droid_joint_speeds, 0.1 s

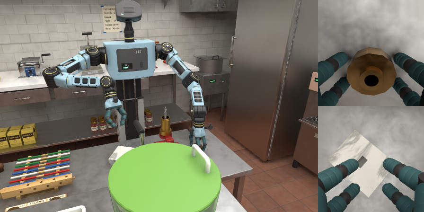R joints 61 61 -78 129 -136 73 -27, 467 -177 206, 50 8 -86, 15 -99 0, 29, tips 18 -23 131, 19 23 131, -19 23 131, -19 -23 131. L joints 44 27 -54 58 -129 78 21, 543 253 18, 0 0 -100, 100 -2 0, 55, tips 19 35 131, 19 -36 131, -19 -36 131, -19 36 131. Torso joints 771. Base. Camera 1517 -309 733, -87 30 -38, 33 94 -1

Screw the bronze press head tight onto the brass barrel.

[0.00, 0.00, 0.00, 0.00, 0.00, 0.00, 0.00, 0.74, 0.000, 0.000, 0.000, 0.000, 0.000, 0.000, 0.000, 0.000, 0.000, 0.000, 0.000, 0.000, 0.00, 0.00, 0.00, 0.00, 0.00, 0.00, 0.00, 0.59, 0.000, -0.019, 0.000, 0.000, 0.019, 0.000, 0.000, 0.019, 0.000, 0.000, -0.020, 0.000, 0.000, 0.000, 0.000, 0.00]
